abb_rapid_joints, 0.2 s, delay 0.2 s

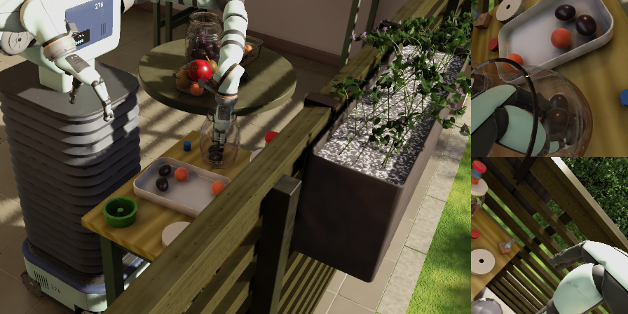R joints -4 114 25 117 116 -72 60, 432 -360 381, 0 0 -100, 100 0 0, 81, tips 13 -10 103, 18 89 104, 3 90 105. L joints 85 46 -96 92 104 -61 23, 470 115 78, -25 34 -91, -48 77 42, 28, tips 13 -32 104, 18 -72 107, 4 -74 106. Torso joints 270. Base. Camera 1127 -1040 939, -37 73 -58, 86 50 8
T_ROB_R: MoveAbsJ [-3.7,114.3,25.4,117.3,115.7,-72.2,59.6], vmax, fine, tool0;
T_ROB_R: g_MoveTo 80.6;
T_ROB_R: Set_thumb [12.6,-10.3,103.3];
T_ROB_R: Set_index [17.8,89.0,104.3];
T_ROB_R: Set_middle [3.4,89.6,105.3];
T_ROB_L: MoveAbsJ [85.4,45.7,-96.0,92.2,104.4,-60.8,23.4], vmax, fine, tool0;
T_ROB_L: g_MoveTo 28.0;
T_ROB_L: Set_thumb [12.6,-32.3,103.5];
T_ROB_L: Set_index [18.5,-72.3,106.8];
T_ROB_L: Set_middle [3.9,-73.6,106.4];
Set_torso [269.9];
Set_base [0.0,0.0,0.0];

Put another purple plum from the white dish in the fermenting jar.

T_ROB_R: MoveAbsJ [-3.7,114.3,25.3,117.3,115.7,-72.1,59.6], vmax, fine, tool0;
T_ROB_L: MoveAbsJ [84.5,44.7,-96.2,90.8,104.2,-60.7,22.9], vmax, fine, tool0;
T_ROB_L: g_MoveTo 13.3;
T_ROB_L: Set_thumb [14.0,-41.8,101.1];
T_ROB_L: Set_index [18.2,-69.0,107.3];
T_ROB_L: Set_middle [4.1,-76.4,106.2];
Set_base [0.1,-0.1,0.0];
